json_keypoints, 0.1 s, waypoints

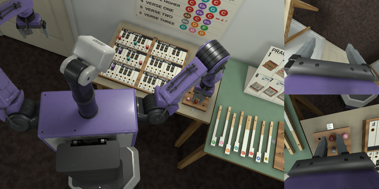R 223 -530 68, -18 9 -98, 41 91 1, 29. L 520 270 254, 0 0 -100, 0 100 0, 94. Base. Camera -269 -92 1290, 40 -11 -91, -8 -99 8
{"right": {"points": [245.1, -540.6, 185.8, 212.9, -552.4, 68.2, 233.0, -507.3, 68.5]}, "left": {"points": [520.1, 270.3, 374.3, 520.4, 327.3, 254.3, 520.3, 213.3, 254.2]}, "base": [0.0, 0.0, 0.000]}

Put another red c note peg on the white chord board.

{"right": {"points": [243.9, -540.4, 185.4, 212.4, -553.7, 67.8, 232.5, -508.5, 67.7]}, "left": {"points": [521.1, 269.8, 373.9, 521.3, 326.8, 253.9, 521.3, 212.8, 253.8]}, "base": [0.0, 0.1, 0.000]}
